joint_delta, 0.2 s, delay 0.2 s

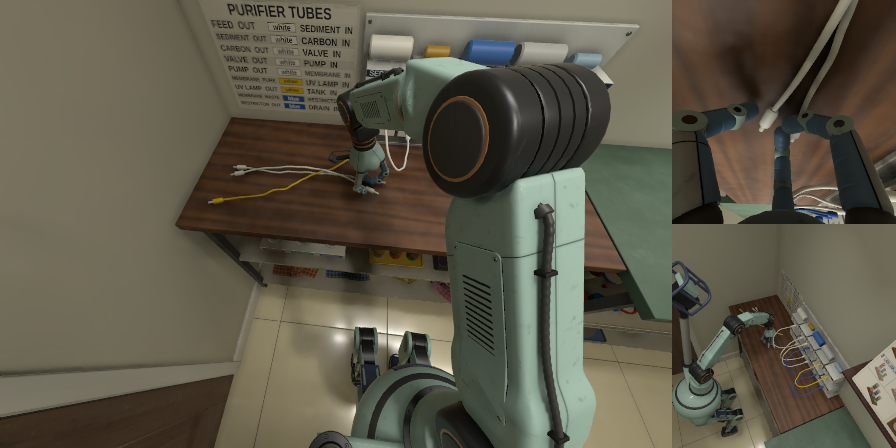R joints -22 32 82 -18 62 58, 510 157 20, 0 -22 -97, 89 -44 10, 18, tips 0 -39 141, 6 3 135, -6 1 134. Torso joints 173. Base. Head 6 60. Camera 45 216 566, 49 5 -87, 10 -100 0

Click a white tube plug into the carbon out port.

R502515511494472501493t500507492i497500497m502501498 B500500500 E500500
